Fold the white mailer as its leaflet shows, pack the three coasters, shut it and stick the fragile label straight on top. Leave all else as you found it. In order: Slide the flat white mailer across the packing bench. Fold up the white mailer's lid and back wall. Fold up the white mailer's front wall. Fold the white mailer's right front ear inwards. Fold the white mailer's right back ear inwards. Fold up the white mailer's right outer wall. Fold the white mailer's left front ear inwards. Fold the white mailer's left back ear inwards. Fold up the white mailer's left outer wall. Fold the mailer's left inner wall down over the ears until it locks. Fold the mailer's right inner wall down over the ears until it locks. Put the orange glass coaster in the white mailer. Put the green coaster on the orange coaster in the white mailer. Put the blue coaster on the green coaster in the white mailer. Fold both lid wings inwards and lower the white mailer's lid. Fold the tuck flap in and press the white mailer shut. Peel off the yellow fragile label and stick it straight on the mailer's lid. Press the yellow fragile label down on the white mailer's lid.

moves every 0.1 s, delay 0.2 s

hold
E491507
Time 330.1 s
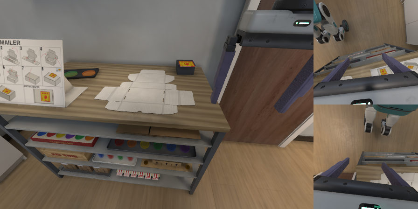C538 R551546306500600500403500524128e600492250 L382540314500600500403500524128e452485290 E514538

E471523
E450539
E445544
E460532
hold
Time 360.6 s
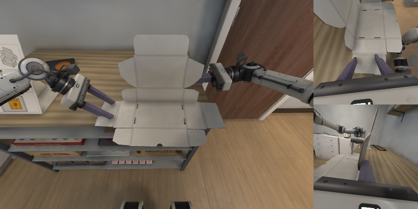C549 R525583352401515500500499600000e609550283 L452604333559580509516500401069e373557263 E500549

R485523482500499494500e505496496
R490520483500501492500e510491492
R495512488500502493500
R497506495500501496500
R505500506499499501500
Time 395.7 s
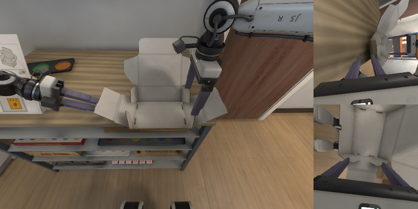C549 R532587330497600501500499600127e597513288 L443594329585552511553415500040e366547251 E500549

R495509497499500500462
R495510496 L500500501
R495510497498500501468
R495511497498500501500
R496510498498500500480
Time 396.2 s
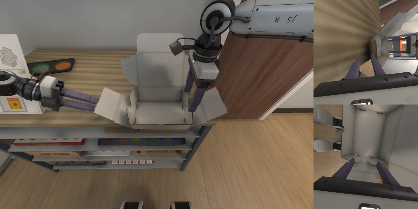C549 R530587329497600502500498600079e596513289 L443594329585552511553415500040e366547251 E500549

R496511497498500500500
R498510499499500501484
R499510499
R500507499499500500494
hold
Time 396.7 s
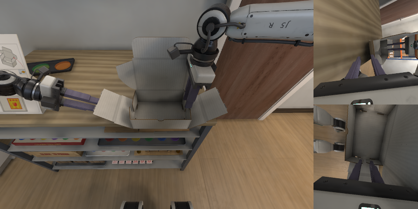C549 R529590328497600501501499600031e595514290 L443594329585552511553415500040e366547250 E500549

hold
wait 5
L508493500500500500514
L515486499500501500522
L519484499
L519485499499500500520
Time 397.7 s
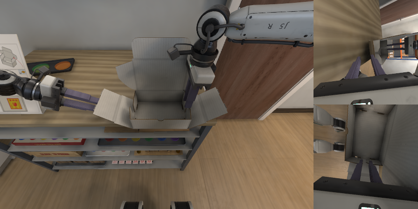C549 R529590328497600501501499600024e595514290 L445592329585552511553415500040e366546251 E500549

L520486499499500501500
L521489500500500501500
L523491500500500501500
L523493500500500501500
L523495500500500502500
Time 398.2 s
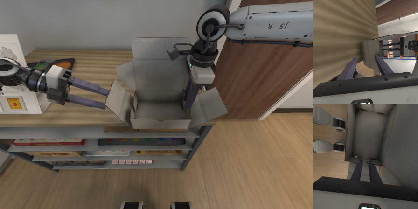C549 R529590328497600501501499600024e595514290 L455585328584553510554416500069e367545253 E500549

L524497500500500502500e505497512
L524499501500500503500e506496514
L524500501500500504495e507497515
L523504500500500505500e509497517
L523507500500500507493
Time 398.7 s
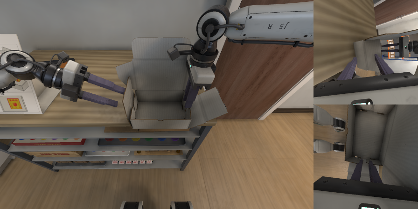C549 R529590328497600501501499600024e595514290 L468582328582557510557418500070e370544260 E500549

L521511500501499510500
L518515500503497514491
L512517500505496518500
L506517500506495521491
L502515500505497522500
